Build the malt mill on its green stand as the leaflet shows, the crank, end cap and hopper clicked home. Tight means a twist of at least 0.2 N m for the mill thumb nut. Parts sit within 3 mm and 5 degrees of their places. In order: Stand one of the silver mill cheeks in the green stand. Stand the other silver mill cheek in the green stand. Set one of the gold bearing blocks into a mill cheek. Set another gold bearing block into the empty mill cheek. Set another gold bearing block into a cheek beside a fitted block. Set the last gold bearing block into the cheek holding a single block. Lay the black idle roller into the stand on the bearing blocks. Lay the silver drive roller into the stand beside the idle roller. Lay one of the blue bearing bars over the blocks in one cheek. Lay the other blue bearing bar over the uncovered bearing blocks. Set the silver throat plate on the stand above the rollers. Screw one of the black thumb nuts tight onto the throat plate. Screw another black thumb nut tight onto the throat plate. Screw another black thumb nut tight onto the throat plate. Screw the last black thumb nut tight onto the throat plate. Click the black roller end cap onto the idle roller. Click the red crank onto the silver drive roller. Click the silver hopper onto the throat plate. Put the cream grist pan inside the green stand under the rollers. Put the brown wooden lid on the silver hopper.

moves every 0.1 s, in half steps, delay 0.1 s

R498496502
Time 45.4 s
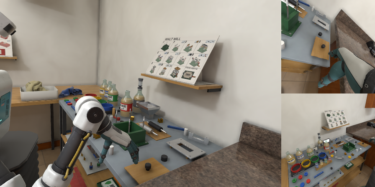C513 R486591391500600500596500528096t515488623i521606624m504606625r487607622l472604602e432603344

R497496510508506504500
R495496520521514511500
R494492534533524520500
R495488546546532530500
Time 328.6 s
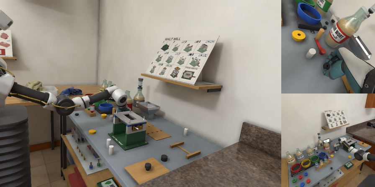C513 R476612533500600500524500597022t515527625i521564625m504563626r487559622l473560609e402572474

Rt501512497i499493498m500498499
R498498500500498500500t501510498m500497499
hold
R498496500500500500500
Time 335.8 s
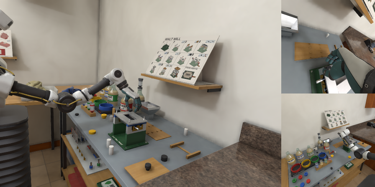C513 R494579503499600500600501494031t513523624i521570625m504569625r487571622l473572609e405566474

R537498484500478498500t486504497
R530498468500478498500t488509497
R514498455498476498500t487509497
R497498448498476498500t484511496
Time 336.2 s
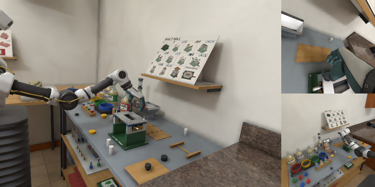C513 R499579503499600501600501506036t518519625i521570625m504569625r487571622l473572609e408564472

R481500453498476498500t479509496
R465504474500476500500t483495499
R462496510500476500500t505494502
R468494532498476500500t513493503
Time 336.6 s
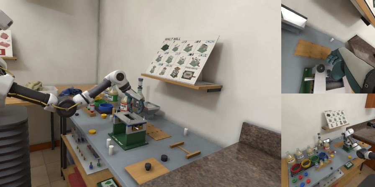C513 R495579496500600500598500522025t501530621i521570625m504569625r487571622l473572609e407572466

R480496541498478500500t514494503
R496498538500478500500
R512498535502478500500t510501501
R525496527502480500500t509506500
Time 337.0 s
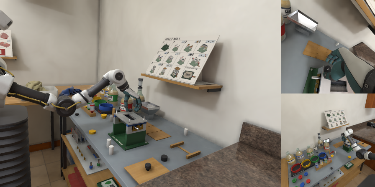C513 R493579502500600499594500535037t510517625i521570625m504569625r487571622l473572609e406571468

R532496508500480500500t507509499
R534496490500480498500t503511499
R521496473500480498500t499510499
R508496462500480498500t495510499
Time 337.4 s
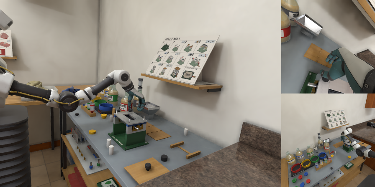C513 R498579505500600500588500547034t526521625i521570625m504569625r487571622l473572609e410565468

R490496458500480498500t492507499
R476498465500478498500t487501500
R465500480500478500500t484491502
R462502494498478500500t483482505
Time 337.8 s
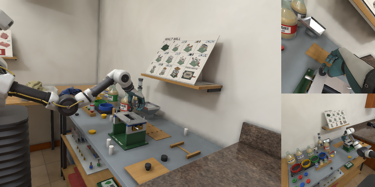C513 R495578501501600501580499560008t526546618i521570625m504569625r487571622l473572609e411569462

R468502510498478500500t480474506
R475500519498478502500t481467507
R489500525498480502500t484461507
R505500524498480502500t490458506
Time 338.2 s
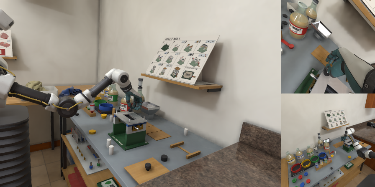C513 R492579505500600501572499570009t510545618i521570625m504569625r487571622l473572609e410570463

R519502511498480500500t494458504
R526504495498480500500t498461502
R525506475498482500500t501466501
R518508459500482500500t500469500
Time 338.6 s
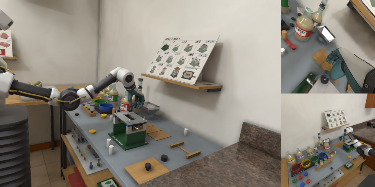C513 R495578509500600500561499579031t512524624i521570625m504569625r487571622l473572609e413562464

R503510450498480500500
R487510447498480500500
R471510453498480500500t487467499
R464510460498480502500t486461499
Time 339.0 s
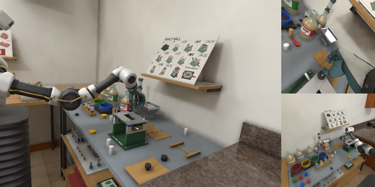C513 R495577505501600502548498587018t520537622i521570625m504569625r487571622l473572609e415562460

R472510467496486502500t487455500
hold
hold
Rt495450503
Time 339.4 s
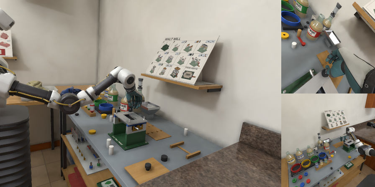C513 R492578505501600502542498591013t513541619i521570625m504569625r487571622l473572609e415564459

Rt497451503
Rt499451503
Rt500451504
R501508486t501449503i500503500m500503500r500502500l500502500
